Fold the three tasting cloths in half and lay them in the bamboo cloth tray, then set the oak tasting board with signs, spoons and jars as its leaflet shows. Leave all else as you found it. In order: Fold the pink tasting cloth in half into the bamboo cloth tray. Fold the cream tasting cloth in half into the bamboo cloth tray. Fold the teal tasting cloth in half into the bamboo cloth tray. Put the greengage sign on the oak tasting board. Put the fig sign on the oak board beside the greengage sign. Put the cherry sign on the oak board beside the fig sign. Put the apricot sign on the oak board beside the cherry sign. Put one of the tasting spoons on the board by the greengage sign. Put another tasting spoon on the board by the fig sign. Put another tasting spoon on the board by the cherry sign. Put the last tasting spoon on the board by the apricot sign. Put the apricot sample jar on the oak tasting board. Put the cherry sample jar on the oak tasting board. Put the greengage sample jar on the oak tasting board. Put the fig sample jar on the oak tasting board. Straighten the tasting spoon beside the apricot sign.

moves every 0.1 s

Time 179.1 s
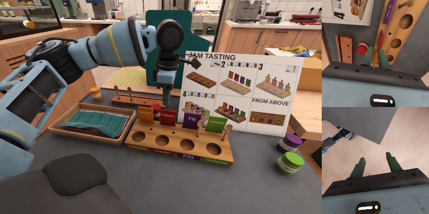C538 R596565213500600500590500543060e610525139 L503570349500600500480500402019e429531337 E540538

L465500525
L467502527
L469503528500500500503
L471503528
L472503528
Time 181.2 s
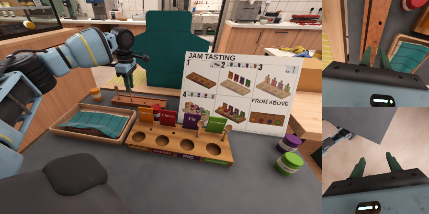C538 R596566213500600500590500543060e610525139 L464580387500600500479500402025e410537333 E540538

L500518500
L500515500
L500515500e500501501
L500515500
L500514500
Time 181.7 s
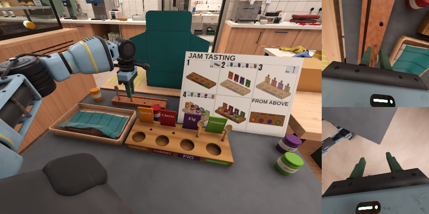C538 R596566213500600500590500543060e610525139 L464588387500600500480500402025e409539333 E540538

L500509500
hold
hold
L500500500500500500494
hold
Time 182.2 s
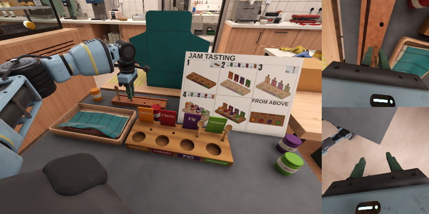C538 R596566213500600500590500543060e610525139 L464589387500600500480500402019e409540333 E540538

L500500500500500500494
hold
L500500500500500500495
hold
L500500500500500500497
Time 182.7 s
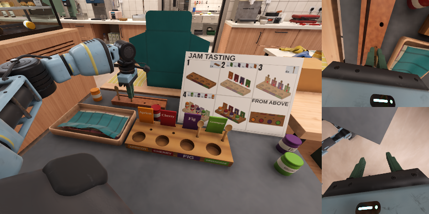C538 R596566213500600500590500543060e610525139 L464589387500600500479500402008e409540333 E540538

hold
hold
hold
L500494500
L500488500
L500485500
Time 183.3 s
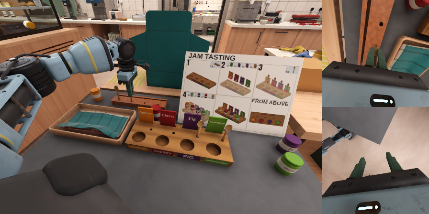C538 R596566213500600500590500543060e610525139 L464586387500600500480500402008e409539333 E540538

L500484500
L501477499
L501470497
L502467494
L504468491
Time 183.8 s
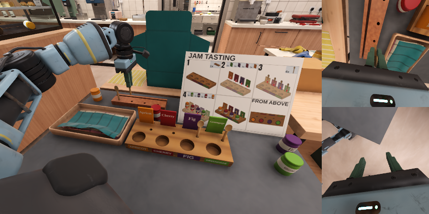C538 R596566213500600500590500543060e610525139 L464572385500600500480500402008e410536333 E540538

L508472488e503487499
L511476484
L513480479
L517484475
L520489472
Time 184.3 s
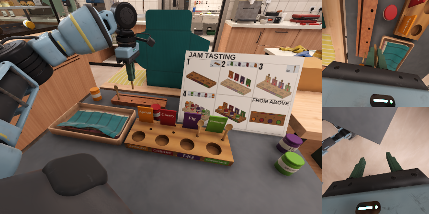C538 R596565213500600500590500543060e610525139 L471560374500600501480501402008e411530332 E540538

L523493470
L525497469
L527500467
L527500467e511495503
L527500466e512494503
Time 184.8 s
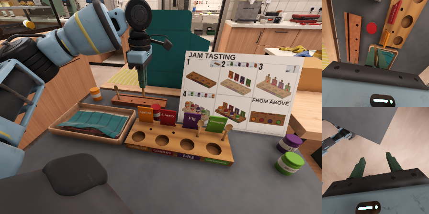C538 R596565213500600500590500543060e610525139 L485559357500600501480501402008e415529334 E540538

L527500467e514493503
L528501467
L527501469
L528503471
L528506476
